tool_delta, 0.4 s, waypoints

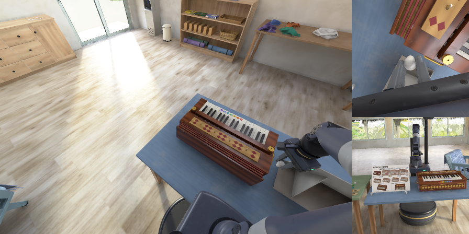R 450 545 186, 1 100 0, -14 1 99, 22. Base. Camera 775, 0 78 63, 100 0 0

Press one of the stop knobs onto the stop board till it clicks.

R553586503500500477478 B500500500
